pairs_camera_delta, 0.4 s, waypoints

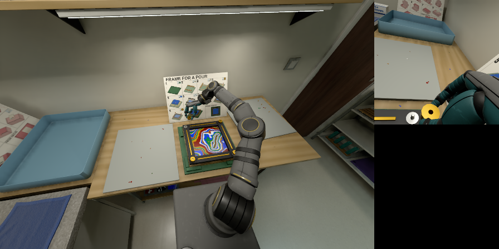R 14 -44 749, -17 92 34, -94 -25 22, 10, tips 14 24 105, 13 55 105, 5 38 52. Base. Head -9 49. Camera 654, 0 -66 -75

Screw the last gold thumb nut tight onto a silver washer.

position x=-22 y=+21 z=+18 rotation rx=-0.5 ry=-7.9 rz=-9.0 grip=-10 thumb thumb_x=+1 thumb_y=+9 thumb_z=-2 index index_x=+2 index_y=-8 index_z=-2 middle middle_x=+0 middle_y=+0 middle_z=+0 | base forward=+0 left=+0 turn_left=+0.0 | head pan=+0.0 tilt=-0.1
